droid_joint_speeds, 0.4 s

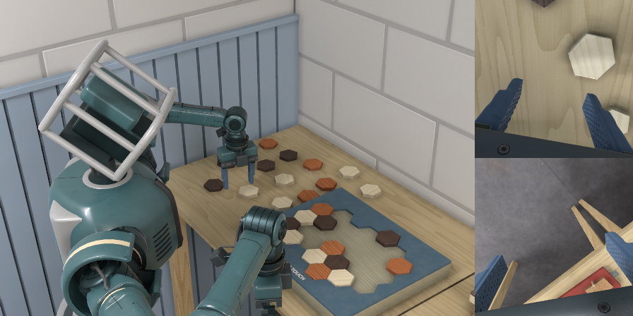R joints 116 66 -91 127 -68 102 -117, 330 -252 264, 0 0 -100, 0 100 0, 110. L joints 103 102 -112 109 85 -83 -65, 303 516 76, -1 0 -100, 95 30 -1, 68. Torso joints 426. Base. Camera 274 -1179 1153, 2 86 -51, 100 -4 -4

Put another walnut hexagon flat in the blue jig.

[0.00, 0.00, 0.00, 0.00, 0.00, 0.00, 0.00, 0.00, 0.07, 0.42, 0.03, -0.32, -0.08, -0.05, -0.20, 0.38, 0.001, 0.000, 0.000, 0.000]
